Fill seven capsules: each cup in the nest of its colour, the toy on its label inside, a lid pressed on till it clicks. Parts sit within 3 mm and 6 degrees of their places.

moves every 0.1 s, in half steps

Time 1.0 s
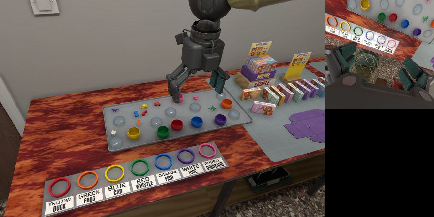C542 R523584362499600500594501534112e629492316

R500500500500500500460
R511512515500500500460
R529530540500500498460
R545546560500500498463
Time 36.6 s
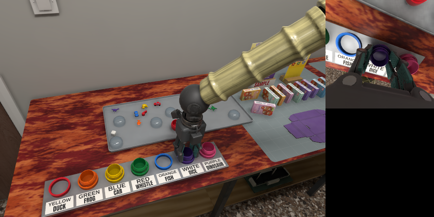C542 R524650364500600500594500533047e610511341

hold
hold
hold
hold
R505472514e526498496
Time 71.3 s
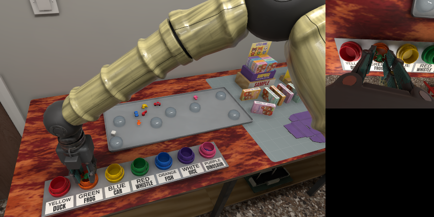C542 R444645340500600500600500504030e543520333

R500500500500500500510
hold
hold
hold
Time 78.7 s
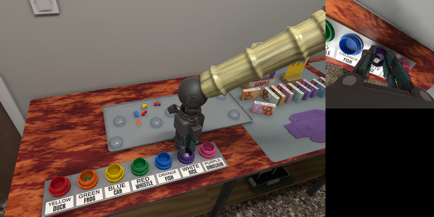C542 R523645367500600500589500546030e618518345

R456472547500480500500e478516515
R437480565500474500500e463530526
R426494575500470500500e447542533
R423500580500468500500e441546533
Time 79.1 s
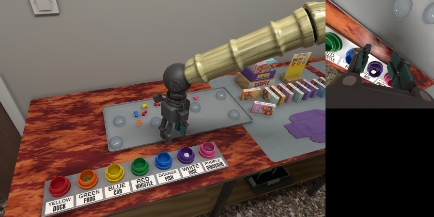C542 R511641381500600500579500561055e610524350

R423500580502468500500e437548532
R423500580502468500500e435548530
R424502578502470500500e432550527
R423502580502470500500e428554524
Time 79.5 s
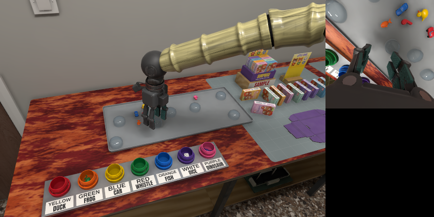C542 R494641398500600499562500579055e595535357

R423502580502468500500e425556519
R423500580501468502500e422558516
R426502575501470502500e421558512
R442506560502476500500e433548506
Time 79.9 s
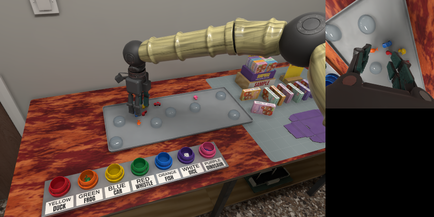C542 R478641416500600499542501591055e578548361

R457508543502484500500e448536502
R478504523504492501500e475518500
hold
hold
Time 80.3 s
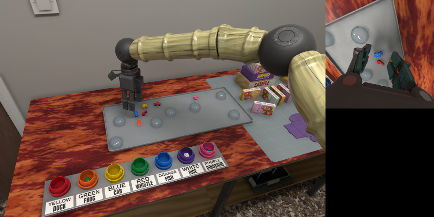C542 R473642422500600500535500594055e571554362

hold
R502524500500500500489
R504546499
R504550499
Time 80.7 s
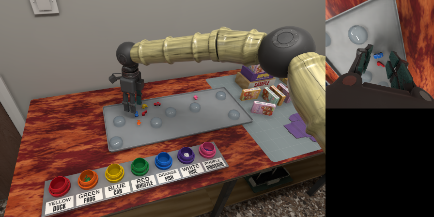C542 R473647422500600500535500594044e571556362

R502540500
R498528500
R498518500
R500510500
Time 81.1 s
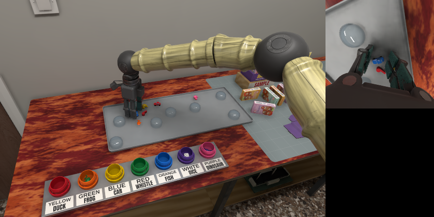C542 R473654422500600500535500594044e570559363

hold
hold
R500498498500500500478
hold
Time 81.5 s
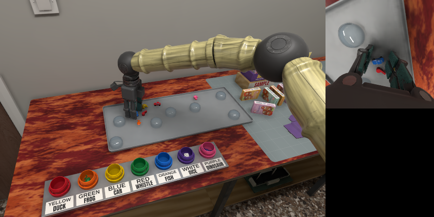C542 R473655422500600500535500594040e570559363

R500500500
hold
R500500500
hold
hold
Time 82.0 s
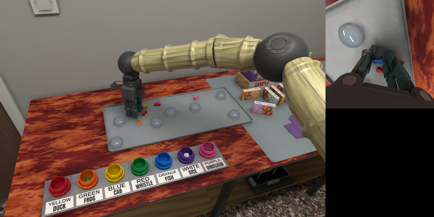C542 R473655422500600500535500594030e570559363

R499464496500502500500e509486498
R499432487500506500500e512464493
R495432453500514500500e516446485
R488456415500520500500e514440483
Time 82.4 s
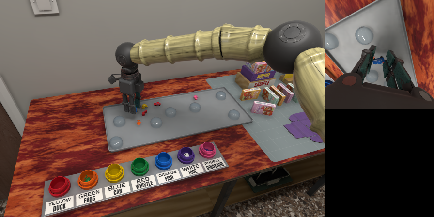C542 R472643415499600501542500591030e573552362

R485478398500524500500e509440480
R486490394498526500500e503448480
R487498392498524500500e499454479
R485502390498524500500e493456478
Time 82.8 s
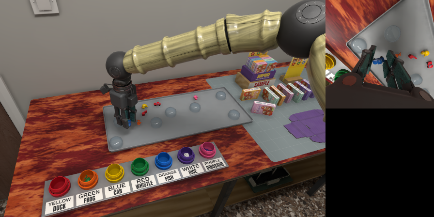C542 R469641392500600501558500582030e574539357

R485500390498524500500e488456474
R485498390498524500500e482456473
R485500391498526500500e478456470
R485502391500526500500e475458467
